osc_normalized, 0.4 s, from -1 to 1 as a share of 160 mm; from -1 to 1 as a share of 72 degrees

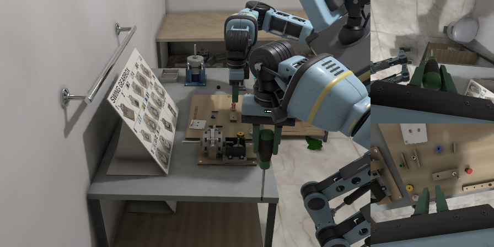R 457 -146 114, 0 0 -100, -6 -100 0, 14. L 441 349 236, -1 0 -100, 98 -19 -1, 32. Base. Camera 596 1053 721, 3 -86 -51, -100 -2 -3

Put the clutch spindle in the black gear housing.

[-0.013, -0.378, -0.075, 0.000, 0.000, 0.000, 0.74, 0.000, 0.000, 0.000, 0.000, 0.000, 0.000, 1.00, 0.000, 0.000, 0.000]
